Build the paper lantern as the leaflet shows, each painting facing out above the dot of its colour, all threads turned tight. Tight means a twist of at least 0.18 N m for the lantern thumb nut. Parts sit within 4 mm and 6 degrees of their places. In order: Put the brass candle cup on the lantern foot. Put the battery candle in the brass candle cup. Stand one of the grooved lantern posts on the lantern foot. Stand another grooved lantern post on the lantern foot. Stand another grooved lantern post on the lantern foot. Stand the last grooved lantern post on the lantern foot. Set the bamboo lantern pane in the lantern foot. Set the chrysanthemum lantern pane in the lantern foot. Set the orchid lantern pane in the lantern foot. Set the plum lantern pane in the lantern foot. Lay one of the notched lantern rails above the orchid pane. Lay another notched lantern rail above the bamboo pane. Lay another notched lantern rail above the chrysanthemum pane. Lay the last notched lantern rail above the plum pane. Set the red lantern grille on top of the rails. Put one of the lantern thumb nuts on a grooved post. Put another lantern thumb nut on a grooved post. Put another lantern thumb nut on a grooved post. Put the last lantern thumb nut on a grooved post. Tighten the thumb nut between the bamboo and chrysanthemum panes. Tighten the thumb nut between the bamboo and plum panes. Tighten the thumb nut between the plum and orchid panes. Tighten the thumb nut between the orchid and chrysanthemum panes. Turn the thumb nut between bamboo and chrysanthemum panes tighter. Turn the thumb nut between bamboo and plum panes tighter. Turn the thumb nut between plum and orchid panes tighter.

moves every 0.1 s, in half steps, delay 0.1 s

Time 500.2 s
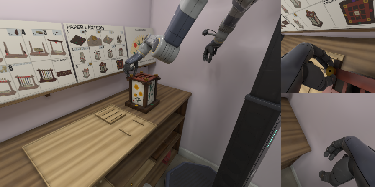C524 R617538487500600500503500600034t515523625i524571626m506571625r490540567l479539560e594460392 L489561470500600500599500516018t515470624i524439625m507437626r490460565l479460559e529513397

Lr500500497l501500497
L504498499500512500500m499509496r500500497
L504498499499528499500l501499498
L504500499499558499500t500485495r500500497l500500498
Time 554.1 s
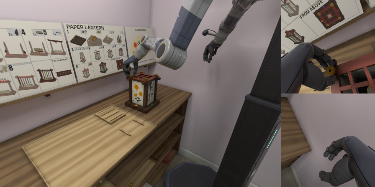C524 R617538487500600500503500600034t515523625i524571626m506571625r490540567l479539560e594461392 L489562470500600500592500462017t515471624i524439625m506439625r490459565l479461558e532515383

L501498499500508500500t502469487m499516493r500500497e492496494
L501498499500520500500i497516494l500500498
L501498499500550500500r500500497l500500498
L503498500500576500500e482488457
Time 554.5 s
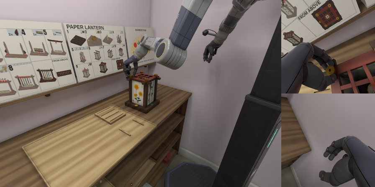C524 R617538487500600500503500600034t515523625i524571626m506571625r490540567l479539560e594460392 L489562470500600500589499455016t517470624i524438625m506439625r490459561l479460555e531515381

L503498500500586500500t500469487m500514493r500499497l500499498
L503498500500574500500t501474490i498516495m500508496l500499498
L506498500503542500500t499477491m500506497r500499498l500499498
Lt497473489i498519493m500506497
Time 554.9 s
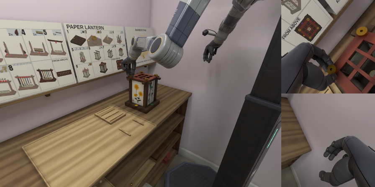C524 R617538486500600500503500600034t515523625i524571626m506571625r490540567l479539560e594461392 L488562470500600499551499414014t519469624i523436626m506444624r490459558l479459552e524510373

Lt496470488i498521492m500507497r499499499
hold
L504498499500500500500t495470488r500499499
Lr500499499
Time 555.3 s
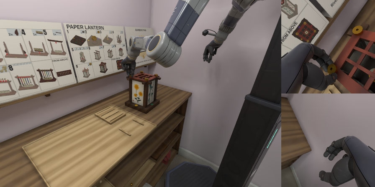C524 R617538487500600500503500600034t515523625i524571626m506571625r490540567l479539560e594461392 L488562470500600500547501411014t520469624i524435626m506444624r490458557l478459551e524510372

Lt494471487
hold
L503498500500500500500
hold
Lt493471488m500506497
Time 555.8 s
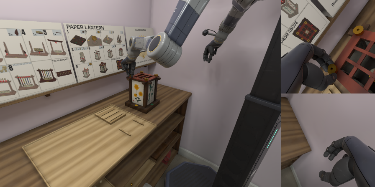C524 R617538487500600500503500600034t515523625i524571626m506571625r490540567l479539560e594461392 L488562470500600501548501412014t519469624i524435626m506444624r490457556l478459551e524510372

hold
Lt494475490i497519493m500505497
L506498500t497489497i499508498m500502499
L510498502499502499500t500501500i500499500m499500500
L510500502499494499500t500502500i500498500m500499500
L507500502499482499500t500503500i500497500m500497500
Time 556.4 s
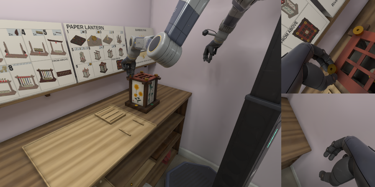C524 R617538487500600500503500600034t515523625i524571626m506571625r490540567l479539560e594461392 L488562470500600500548500412017t519471624i524434626m506443624r490457556l478459551e524510372

L507500502500460500500t500503500i500496500m500496500
L507498502499440501500t499508500i500494499m500487500r500500503l500501502
L506498500499428501500t497507500i500496499m500486500r500501504l501502505e531518540
L501498499499426501500t497503500m500488500r500503505l500501504
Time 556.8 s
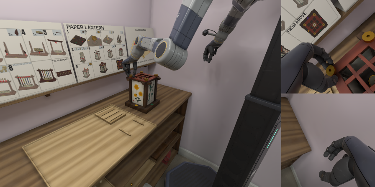C524 R617538487500600500503500600034t515523625i524571626m506571625r490540567l479539560e594461392 L489562470501600499575499434030t518477624i524429626m506434624r490457558l478459552e531514376

L500498497501448501500i499500500m500497501r500502505
L500498497501478501500i500501500m500501501r500500504l500500502
Lt499499500i500501500r500499503
Lt499500500r500500502
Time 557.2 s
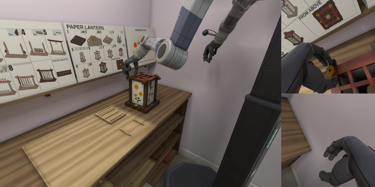C524 R617538487500600500503500600034t515523625i524571626m506571625r490540567l479539560e594460392 L489562470500600500591500459035t516478624i524428625m506428625r490459564l478460557e533516382

Lm500501500r500500502l500500502
hold
Lt500496500i500505500m500505500r500500501l501501502
Lm500505500
Lt500496500i500505500m500505500
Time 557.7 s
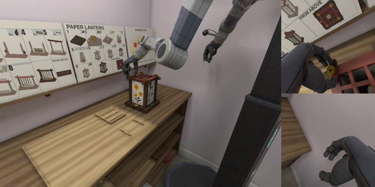C524 R617538487500600500503500600034t515523625i524571626m506571625r490540567l479539560e594460392 L489562470500600500591500459032t515477624i524430625m506430625r490459566l478461559e533515382

Lt500496500i500505500m500505500
Li500505500m500505500
Lt500501500i500505500m500505500
Li500501500m500505500
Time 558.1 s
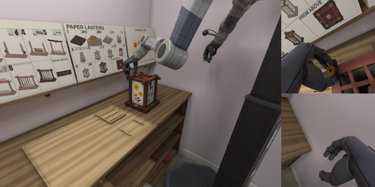C524 R617538487500600500503500600034t515523625i524571626m506571625r490540567l479539560e594460392 L489562470500600500591500459022t515473624i524436626m506437625r490459566l479461559e533515382

Lt500497499i499502499m500502499
Lt501483496i498508497m500507496r500500498l500499498
Lt502475493i498512496m500510495r500500497l501500497
L504498499500502500500t502477493r500500497l501500497
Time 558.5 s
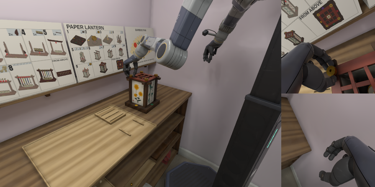C524 R617538487500600500503500600034t515523625i524571626m506571625r490540567l479539560e594460392 L488562470500600500591500459019t515473624i524438625m506439625r490459566l479461559e533515382

L503500500500508500500i498512496m499510495r500500497l501500497
L504500502500524500500r500500497
L504500502500554500500r500500497l500500498e491496470
L503500500500578500500m500510496r500500497l500500498
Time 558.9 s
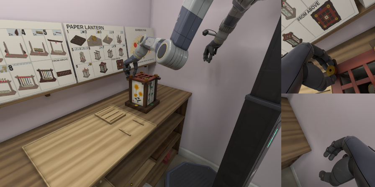C524 R617538487500600500503500600034t515523625i524571626m506571625r490540567l479539560e594460392 L489562470500600500588500452017t515471624i523438625m506440624r490460562l479461555e533516381

L506500500500584500500i499513496m500508497l500500498e451472455
L506498500500570500500t500478492i498515495r500499497l500499498
L506498500501538499500t498475491i498517494m500507497
L508498500501514499500t496472489i497520492l500499499
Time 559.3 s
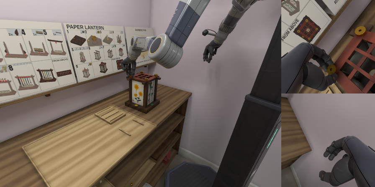C524 R617538486500600500503500600034t515523625i524571626m506571625r490540567l479539560e594461392 L488562470500600499549499413015t520470624i523436626m506444623r490459558l479460553e524510373

L508498500t495471488i498521492m500506497r499499499l500499499
hold
Lt494472488l500499499
L504498499500500500500r500499499
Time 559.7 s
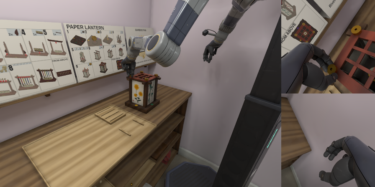C524 R617538487500600500503500600034t515523625i524571626m506571625r490540567l479539560e594461392 L488562470500600500544500410014t521469624i523436626m506445623r490458557l478459551e523510372

hold
Lt493472488m500505498r500499499
hold
L503498500500500500500
Lt493472488
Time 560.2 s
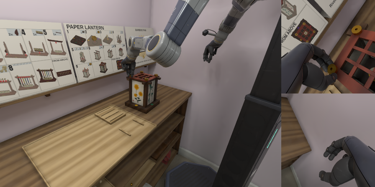C524 R617538487500600500503500600034t515523625i524571626m506571625r490540567l479539560e594461392 L488562470499600500544500410014t519469624i523435626m506445624r490457556l478458551e523510372

hold
hold
L507498502t496478492i498518494m500504498
L510500502499500499500t497491497i499507498m500502499
L510500502499492499500t500501500i500499500m500499500
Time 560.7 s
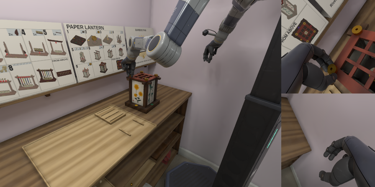C524 R617538487500600500503500600034t515523625i524571626m506571625r490540567l479539560e594461392 L488562470499600500545501411014t519469624i523435626m506444624r490457556l478458551e524510372

L508500500499478499500t500502500i500498500m500498500
L507500502500452500500t500503500i500497500m500497500
L507500502500428500500t500503500i500496500m500496500
L507500502500416500500t499508500i500494499m500487500r500501502l500501501e529518547
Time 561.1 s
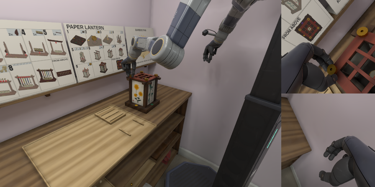C524 R617538486500600500503500600034t515523625i524571626m506571625r490540567l479539560e594461392 L488562470500600500562500421020t519472624i523433626m506442624r490457556l478458551e529513375

L504498499499420501500t497507500i500496499m500486500r500502506l501502505
L501498499500450503500t497503501m500488501r500501505l500501504
L499498499500480503500m500497501r500501503l501501506
L500498497t499498500m500502501r500502503
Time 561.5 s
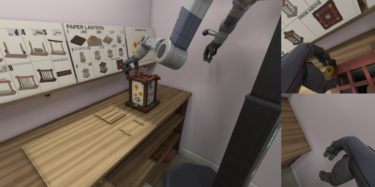C524 R617538487500600500503500600034t515523625i524571626m506571625r490540567l479539560e594461392 L489562471500600500592500462037t516479624i523428625m506427624r490459561l478460554e532516383

Li500501500r500502503l501501504
Lr500501503l500500502
Lt499500500
Lt499496500i500504500m500505500r500499502
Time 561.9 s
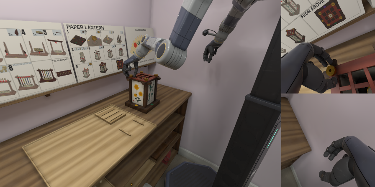C524 R617538486500600500503500600034t515523625i524571626m506571625r490540567l479539560e594460392 L489562470500600500593500464034t516477624i523429625m506429625r490461564l479461559e532516384

hold
Lt500495500i500504500m500505500
Lt500496500i500504500m500505500
Lt500496500i500504500m500505500
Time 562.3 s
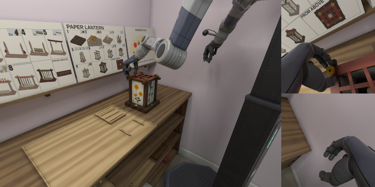C524 R617538487500600500503500600034t515523625i524571626m506571625r490540567l479539560e594461392 L489562470500600500593500464025t515473624i523433625m506434625r490460566l479461559e532516384

Lt500501500i500504500m500505500
Lt500501500i500504500m500503500
Li500505500m500500499
Lt501492498i500502499m500503498
Lt502479494i499506497m500509496r500500498l500500498
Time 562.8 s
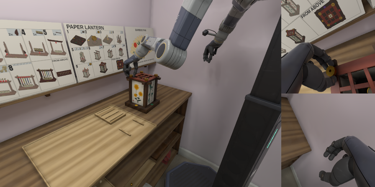C524 R617538487500600500503500600034t515523625i524571626m506571625r490540567l479539560e594461392 L488562470500600500593500464021t515474625i524438626m506438625r490460566l479461559e532516384

Lt502475492i498509497m500511496r500500497l501500497
Li498510497m500511496r500500497
L501498499500504500500r500500497l501499497
L501498499500508500500t501479493r500500497
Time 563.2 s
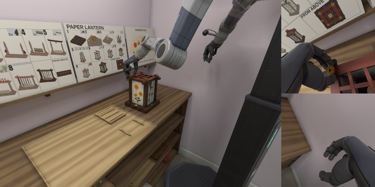C524 R617538487500600500503500600034t515523625i524571626m506571625r490540567l479539560e594461392 L489562470500600500593500463017t516471624i523438625m506439625r490460562l479460556e532516383

L503498500500530500500m499511495r500500497l500500498
L503500500500562500500r500500497l500500498e497496464
L504498499501580499500l500500498
L501498499501584499500t498475491i499512496m500511495r500499497l500499498e455474457
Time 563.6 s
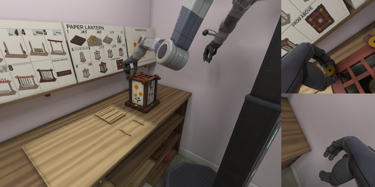C524 R617538487500600500503500600034t515523625i524571626m506571625r490540567l479539560e594460392 L489562470500600499577500436017t519471624i523437625m505440625r490460559l479460554e533515379

L503500500500566500500t498475491i499514495l500499498
L506500500500532500500t499474490i498516494
Lt498471488i498519493r499499499l500499499
Lt497471488
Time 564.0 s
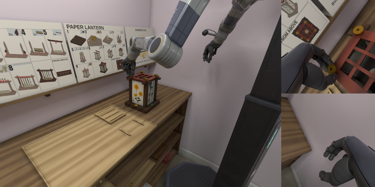C524 R617538486500600500503500600034t515523625i524571626m506571625r490540567l479539560e594461392 L488562470500600500548500412014t519469624i523436626m506444623r490459557l478459551e525511373

Lt496471488r500498499
L504498499500500500500m500507497
hold
hold
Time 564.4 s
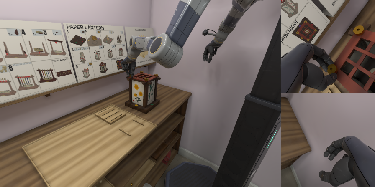C524 R617538487500600500503500600034t515523625i524571626m506571625r490540567l479539560e594461392 L488562470500600500549500413014t519469624i524435626m506444624r490457556l478458551e525511373

hold
L503498500500500500500t495472488
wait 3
L507498502t497480493i498514495m500504498
L510500502500500500500t498494498i499504499m500501499
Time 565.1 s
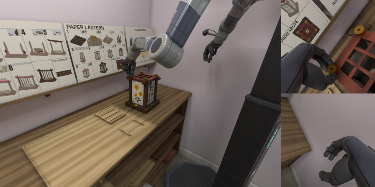C524 R617538487500600500503500600034t515523625i524571626m506571625r490540567l479539560e594461392 L488562470500600500550500413014t518469624i524436626m506444624r490457556l478458551e526511373

L508500503500492500500t500501500i500499500m500499500
L508500503499478499500t500502500i500498500m500498500
L508500503499456499500t500503500i500496500m500497500
L507500502500436500500t501504500i500495500m500495500
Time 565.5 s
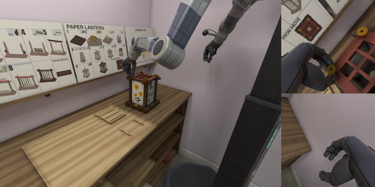C524 R617538486500600500503500600034t515523625i524571626m506571625r490540567l479539560e594461392 L488562470500600499560499420019t518472624i524434626m506441624r490457556l478458551e528513374

L506498500501426501500t499507500i500495500m500488500r500503503l500500503e525514537
L504498499500428503500t498506500m500487500r500502506l501502505
L500498497500454503500t498503501i500499500m500490501r500501505l501503504
Lt498500500m500498501r500500503l500502504
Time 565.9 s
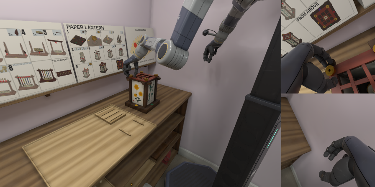C524 R617538487500600500503500600034t515523625i524571626m506571625r490540567l479539560e594461392 L489562471500600500591500458035t517479624i524428626m506428624r490460560l479459555e533516382

Lr500500502l500501504
Lm500502500r500500502l500500503
Lr500500502
Lr500500502
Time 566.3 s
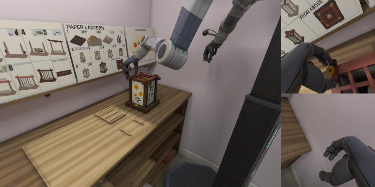C524 R617538487500600500503500600034t515523625i524571626m506571625r490540567l479539560e594460392 L489562470500600500592500461035t515478624i524428626m506428625r490460564l478461559e533516383

Lt500496500i500506500m500505500r500500503
hold
Lt500496500i500506499m500505500
Lt500496500i500506499m500505500
Li500505500m500505500
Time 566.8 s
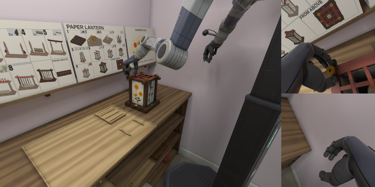C524 R617538487500600500503500600034t515523625i524571626m506571625r490540567l479539560e594460392 L489562470500600500592500461023t515474624i524436625m506434625r490460566l478461559e533516383

Lt500496500m500505500
Lt500501500i500498500m500505500
Lt500499500i500502500m500501500
Lt501487497i499508498m500505498r500500498l501500499
Lt502476492i498513496m499509495r500500497l501500497
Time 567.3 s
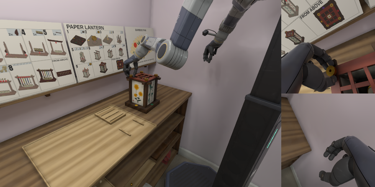C524 R617538487500600500503500600034t515523625i524571626m506571625r490540567l479539560e594460392 L489562470500600500592500461021t515474624i524437626m506438626r490460566l478461559e533516383

L504500499500502500500t501480494i498510497
L503498500500508500500t501478493i498511496m500510496r500500497l501500497
L503498500500530500500i498512496m500509496r500500497
L503498500500560500500t501477492l500500498e496496466
